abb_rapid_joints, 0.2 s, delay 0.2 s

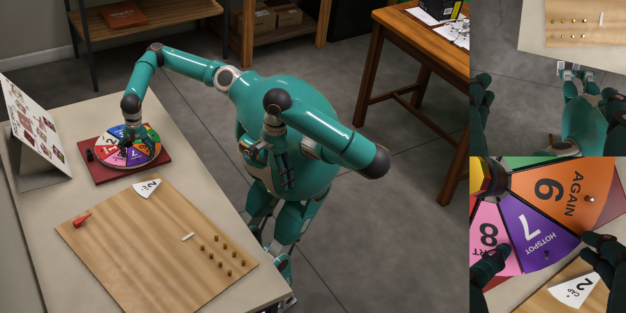R joints 65 88 -47 117 91 -85 -94, 419 -341 65, -1 1 -100, -76 65 2, 84, tips 0 -54 145, 12 48 146, -12 47 147. L joints 157 93 -92 108 -48 115 -35, 330 291 411, 0 0 -100, 0 -100 0, 126, tips 0 75 145, 12 -74 147, -12 -74 147. Torso joints 436. Base. Camera 1095 1066 1426, -47 -58 -67, -79 61 3
T_ROB_R: MoveAbsJ [65.0,88.4,-47.5,116.6,91.5,-84.7,-94.1], vmax, fine, tool0;
T_ROB_R: g_MoveTo 84.1;
T_ROB_R: Set_thumb [0.0,-53.6,145.3];
T_ROB_R: Set_index [11.5,47.9,146.5];
T_ROB_R: Set_middle [-11.5,47.3,146.9];
T_ROB_L: MoveAbsJ [157.1,92.6,-92.3,108.1,-47.8,114.6,-35.3], vmax, fine, tool0;
T_ROB_L: g_MoveTo 126.1;
T_ROB_L: Set_thumb [0.0,75.1,145.4];
T_ROB_L: Set_index [11.5,-74.0,146.6];
T_ROB_L: Set_middle [-11.5,-74.0,146.5];
Set_torso [435.9];
Set_base [0.0,0.0,0.0];

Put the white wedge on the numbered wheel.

T_ROB_R: MoveAbsJ [65.8,88.7,-47.0,116.7,92.3,-85.7,-93.7], vmax, fine, tool0;
T_ROB_R: g_MoveTo 84.9;
T_ROB_R: Set_thumb [0.0,-52.3,145.3];
T_ROB_R: Set_index [11.5,51.0,146.4];
T_ROB_R: Set_middle [-11.5,50.3,146.8];
